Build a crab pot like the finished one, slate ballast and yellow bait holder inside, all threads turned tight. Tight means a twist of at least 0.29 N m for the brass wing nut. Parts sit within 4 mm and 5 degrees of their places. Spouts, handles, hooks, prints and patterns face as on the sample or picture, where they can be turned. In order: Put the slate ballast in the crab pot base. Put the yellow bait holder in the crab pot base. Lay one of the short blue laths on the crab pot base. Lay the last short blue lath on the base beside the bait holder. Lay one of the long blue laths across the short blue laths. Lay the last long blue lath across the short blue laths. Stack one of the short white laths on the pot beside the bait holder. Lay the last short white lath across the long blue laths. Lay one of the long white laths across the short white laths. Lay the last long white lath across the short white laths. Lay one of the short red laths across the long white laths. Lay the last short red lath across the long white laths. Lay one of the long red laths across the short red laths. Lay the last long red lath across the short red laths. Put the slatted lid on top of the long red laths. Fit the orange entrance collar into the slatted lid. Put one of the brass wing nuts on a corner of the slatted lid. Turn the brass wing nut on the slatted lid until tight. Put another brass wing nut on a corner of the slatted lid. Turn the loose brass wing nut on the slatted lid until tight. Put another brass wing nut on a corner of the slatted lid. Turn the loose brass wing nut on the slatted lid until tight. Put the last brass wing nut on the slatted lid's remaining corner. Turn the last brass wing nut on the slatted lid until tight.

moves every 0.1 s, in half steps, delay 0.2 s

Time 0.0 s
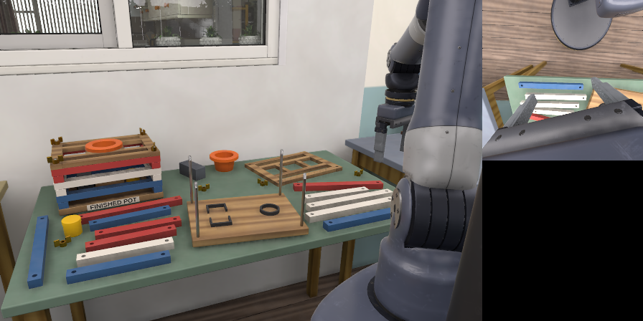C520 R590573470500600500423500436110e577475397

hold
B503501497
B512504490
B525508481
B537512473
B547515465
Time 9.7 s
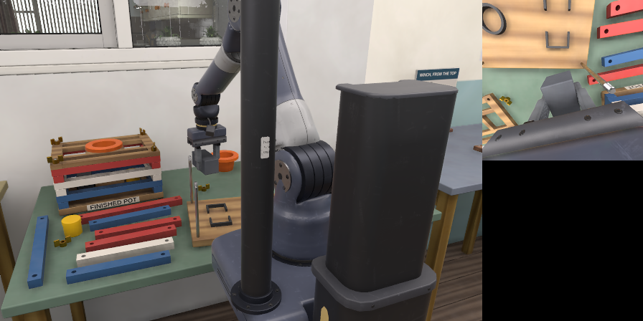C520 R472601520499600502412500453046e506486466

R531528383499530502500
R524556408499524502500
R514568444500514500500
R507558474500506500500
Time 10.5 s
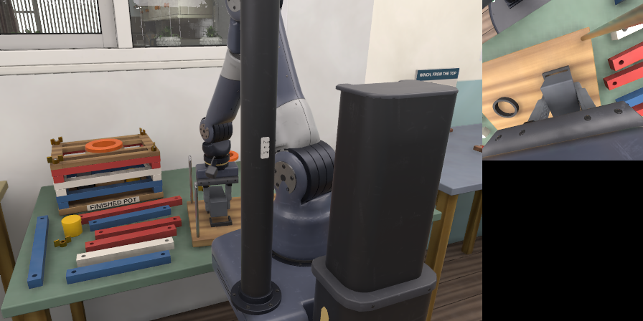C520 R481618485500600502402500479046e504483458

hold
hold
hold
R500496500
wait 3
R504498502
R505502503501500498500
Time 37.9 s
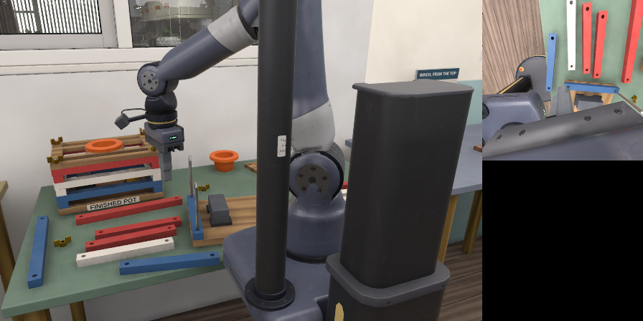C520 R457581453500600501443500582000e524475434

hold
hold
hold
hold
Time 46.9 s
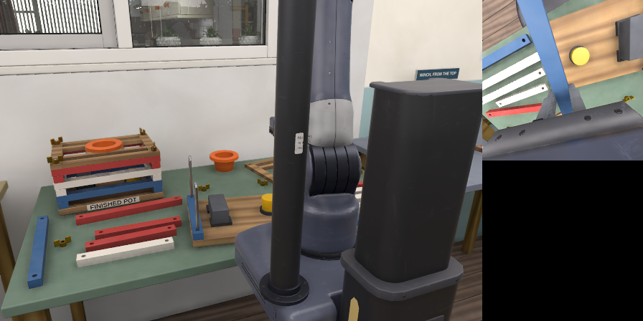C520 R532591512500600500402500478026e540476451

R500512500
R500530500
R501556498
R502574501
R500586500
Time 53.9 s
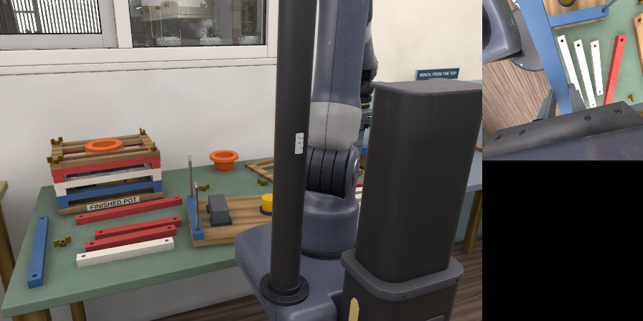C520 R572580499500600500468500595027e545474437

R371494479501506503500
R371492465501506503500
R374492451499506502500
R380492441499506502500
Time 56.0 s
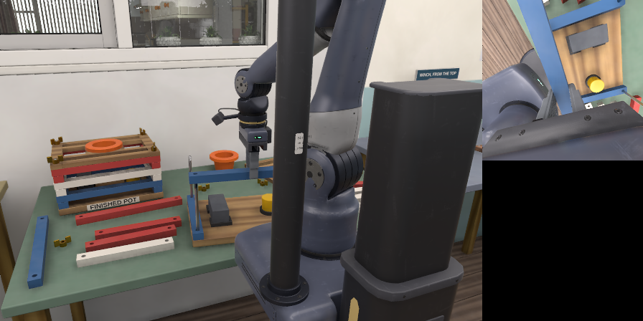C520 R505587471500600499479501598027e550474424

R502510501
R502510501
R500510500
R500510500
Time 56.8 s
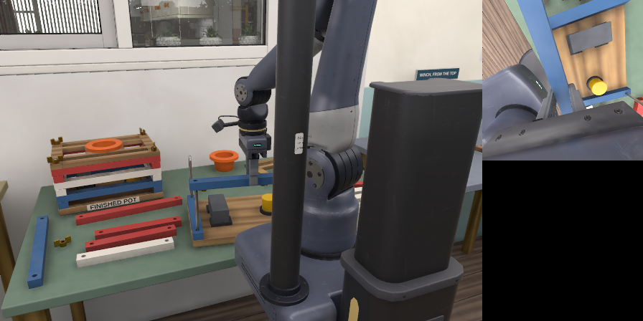C520 R505591471500600499479501598027e547474428

R500512500
R500530500
R500550500
R503566499
R503574499
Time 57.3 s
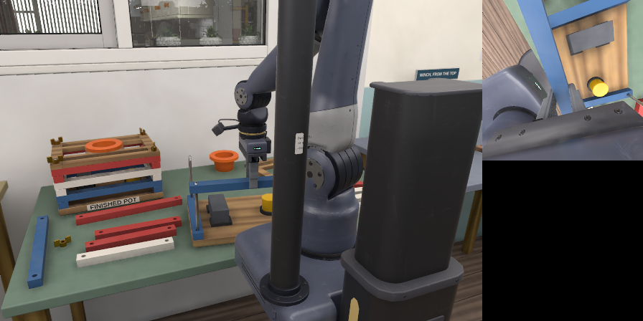C520 R505594471500600499479501598027e544474430

R502576501
R500570500
R500560500
R503544499
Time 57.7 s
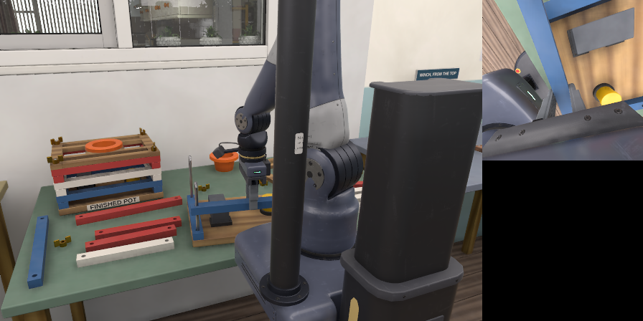C520 R505608471500600499479501598027e530476445

R503526499500498500511
R503510499
R500502500
hold
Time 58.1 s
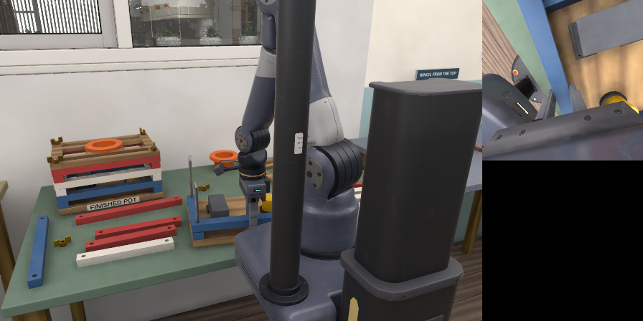C520 R505620471500600499479501598033e520480456

hold
hold
R502482501
R500458500
R500426500
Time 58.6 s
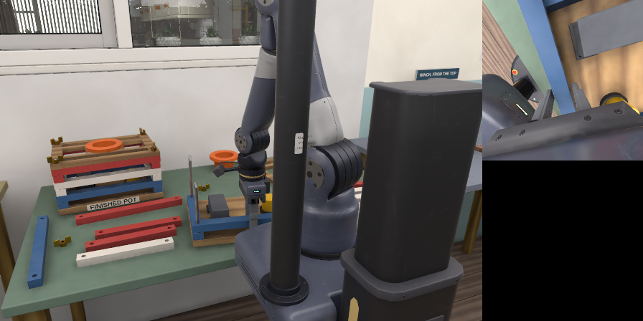C520 R505621471500600499479501598038e519480456

R501400498
R503380499
R498370499
R483372498500494500500
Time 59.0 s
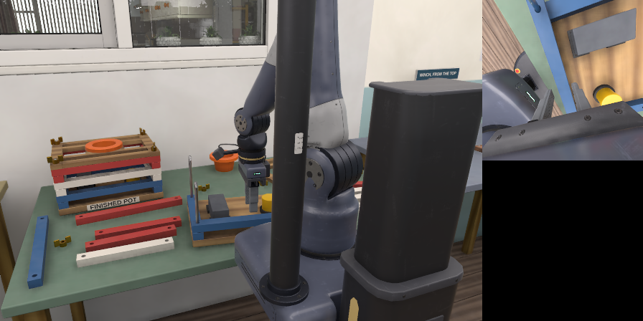C520 R505606471500600500479501598038e534475441

R462382495498484499500
R423430491498470499500
R387482487499458502503
R368516484499450502500
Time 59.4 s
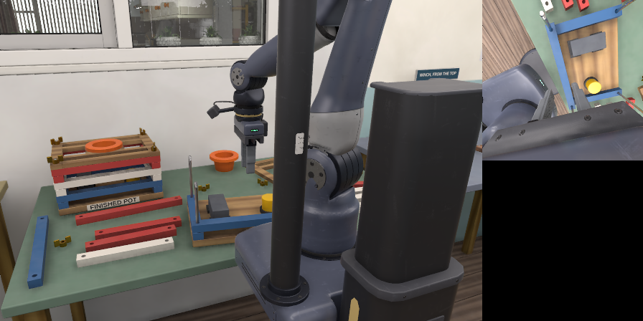C520 R501579470500600500473500596038e552475422

R364528482499448502500
R365534480499448502500
R367536481501450503500
R369534482501450503500
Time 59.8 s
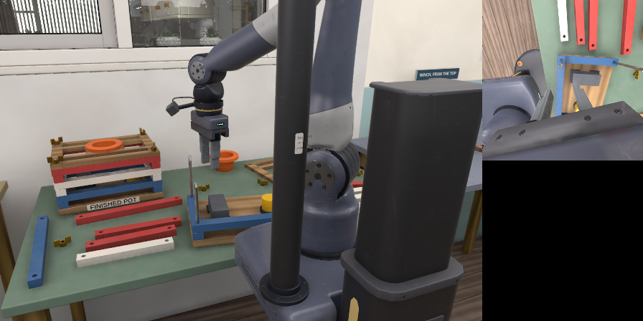C520 R476579466500600500443500582041e538474434

R367534481501450503503
R367536481501450503500
R369536482501450503500
R369534482501448503500
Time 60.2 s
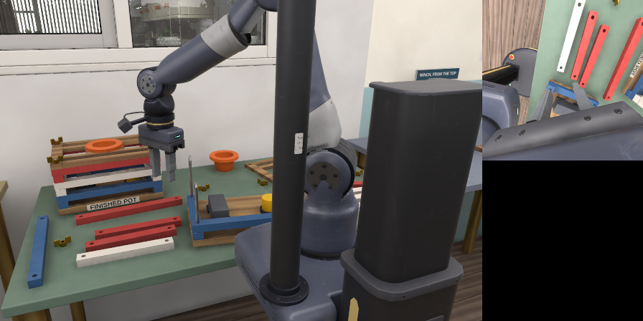C520 R447586462500600500417500555043e513479441

R369534482501448503500
R367536481501450503500
R370536481501450503503
R369536482501448503500
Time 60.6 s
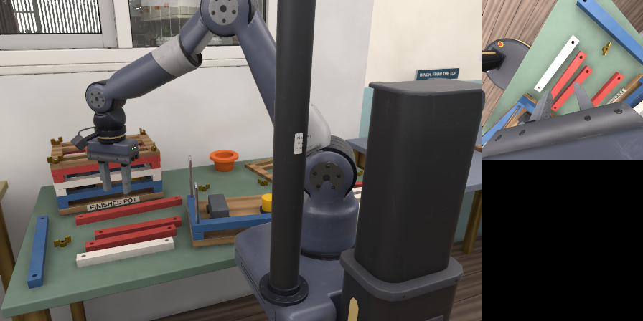C520 R419592458499600500402499520044e490491443

R373536482501450503500
R380534484501454503500
R393530484501458503500
R419524486501468503500
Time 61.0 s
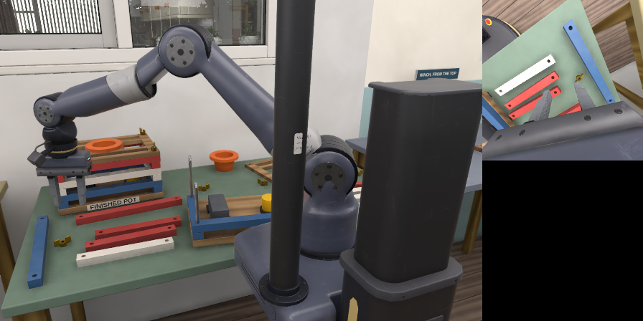C520 R391599453498600500401498484047e470511442

R446518491501478503500
R474508498
hold
R501500498
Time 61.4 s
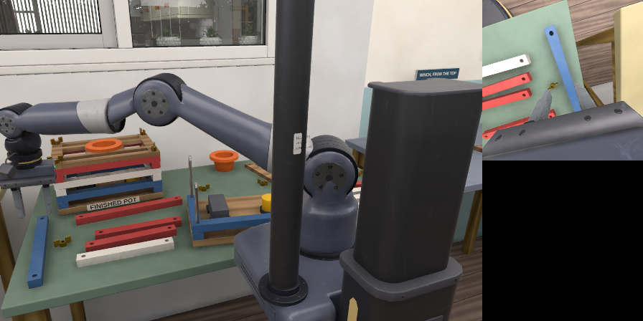C520 R372604450497600500408497460047e458534442

hold
hold
R502516501
R502536501
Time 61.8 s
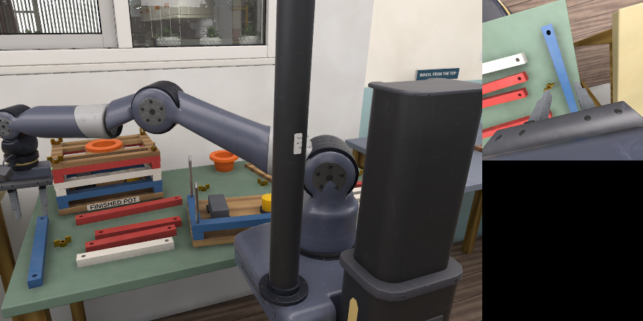C520 R371604450497600500409497459047e457536442

R500562500
R498582499501498498500
R498586499
R500578500
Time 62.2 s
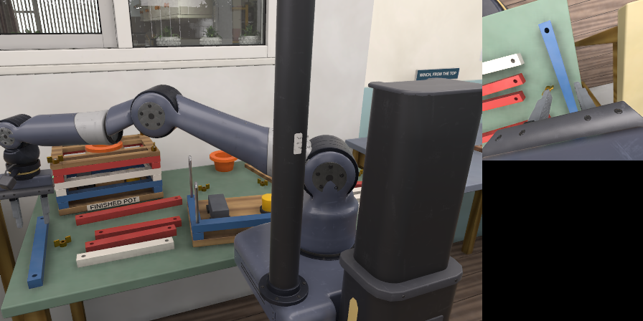C520 R371610450497600500409497459047e456539442

R500558500
R500540500
R503520499
R503506499
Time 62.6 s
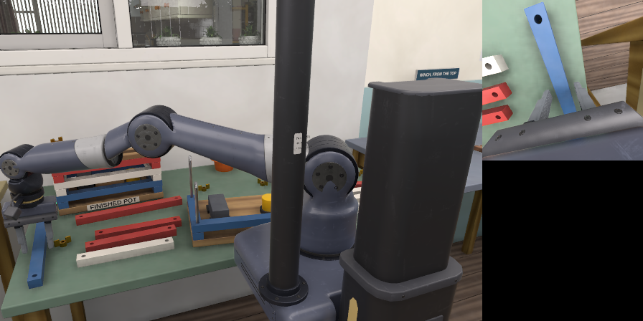C520 R370629450498600500409498459047e453550442

hold
R503498499500500500460
R503498499500500500460
R503498499500500500460
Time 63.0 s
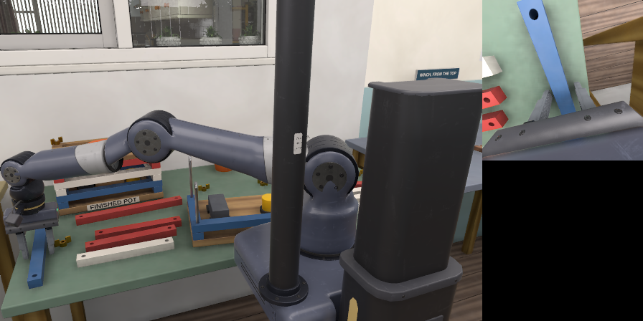C520 R370632450497600500409498459047e453551442

R502498501500500500464
hold
hold
R503498499
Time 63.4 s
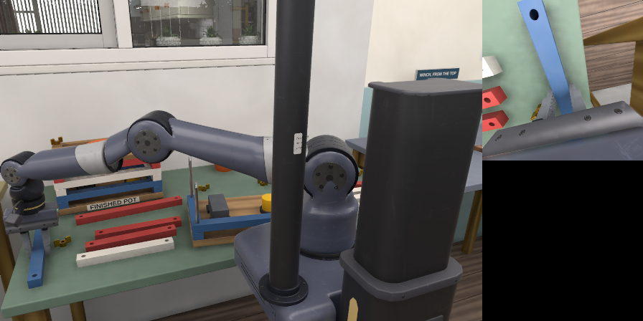C520 R370632450498600500409498459027e453552442

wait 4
R503496499
hold
R503496499
hold
R503496499
R503494499
R503480499
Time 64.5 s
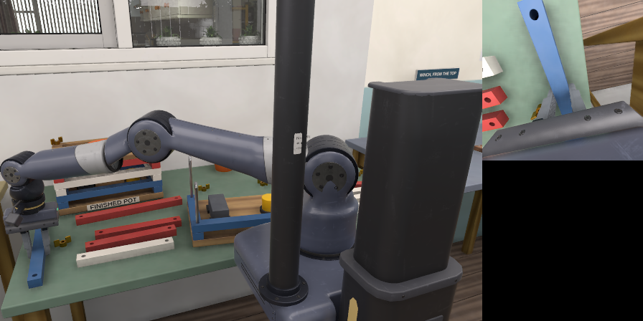C520 R370632450498600500409498459027e453551442

R503460499
R503428499
R503396499
R503374499
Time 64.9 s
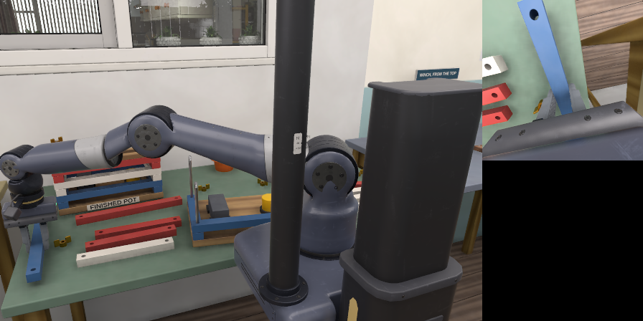C520 R370626450498600500409498459027e454549442

R504364500
R512364499
R521364500
R530370507500506500500
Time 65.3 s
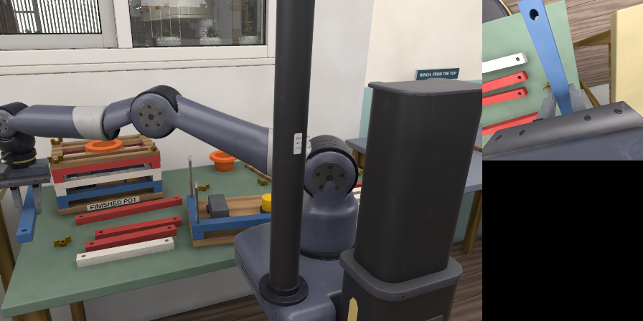C520 R371599450497600500409498459027e456538441

R537380520500516500500
R549418531498524499500
R561464539498530499500
R570486544499532497500
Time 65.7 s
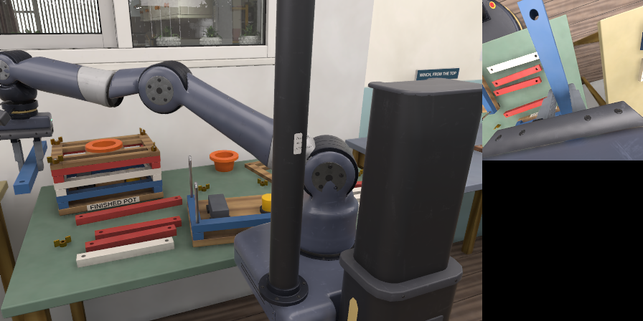C520 R377573453497600500406498466027e461525442

R588492551501538498500
R607500559500546500500
R621502567500552500500
R624504566499552497500
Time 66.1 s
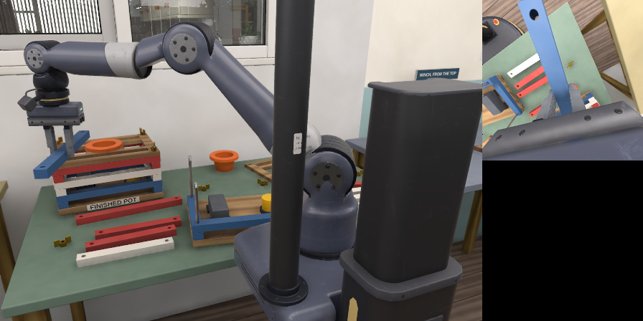C520 R394571464499600500400499492027e474507446

R622504565499550497500
R622504565499550497500
R622504565499550497500
R621504567501552498500
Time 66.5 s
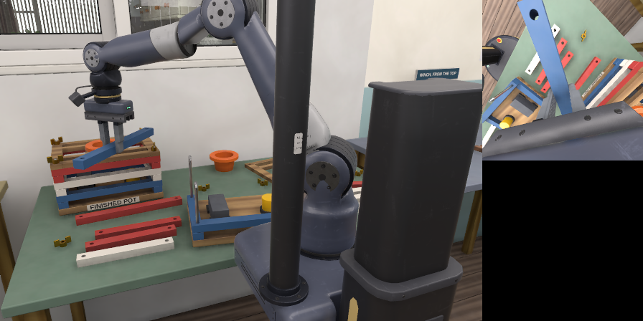C520 R419572478499600500405499531027e493491450

R623504568501552498500
R621502567501550498500
R621504567502550496500
R621504567500552496500
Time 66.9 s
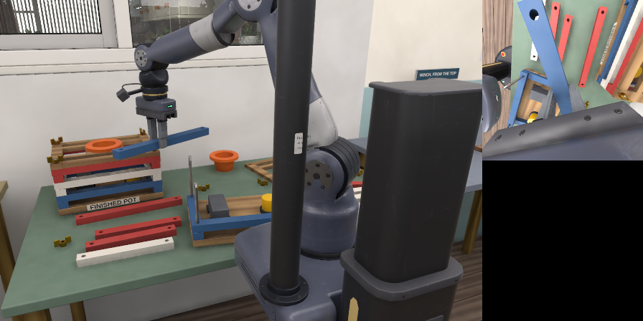C520 R445573493500600499424500565027e509483452

R619504566499550497500
R623504568501550498500
R610516561502546496500
R596532553502542496500
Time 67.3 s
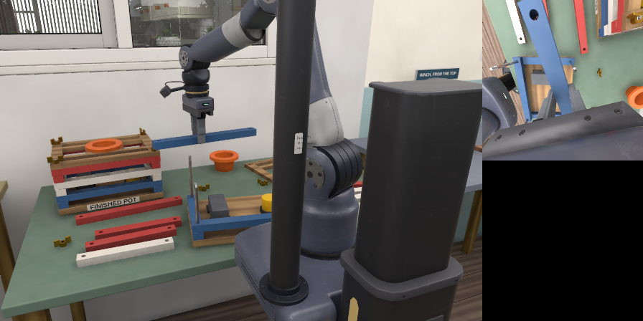C520 R470575508501600499454501589027e521479454

R563540536501526498500
R532540517501512498500
R509526505
R502508501
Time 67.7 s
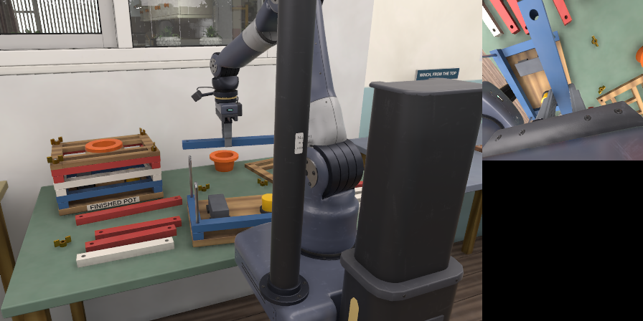C520 R487582518502600499478501598027e526479458

hold
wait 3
R500500500
hold
hold
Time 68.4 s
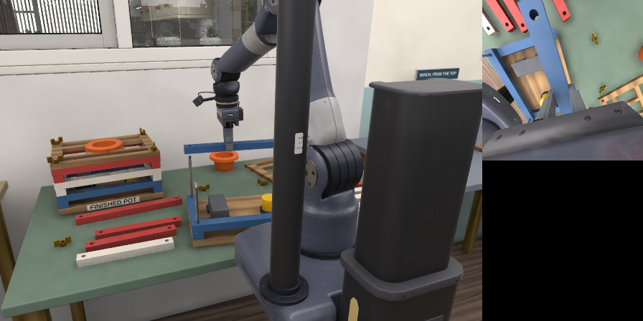C520 R488584518502600500479501598027e525480459

hold
R503500499
R503504499502500501500
R501508498
R500510500
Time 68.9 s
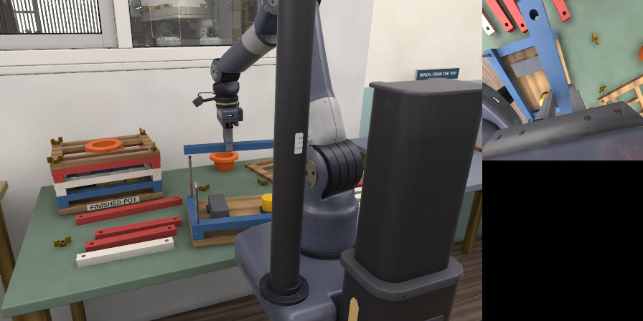C520 R488585518502600500479501598027e525480460

R500510500
R503510499
R503508499
R503508499
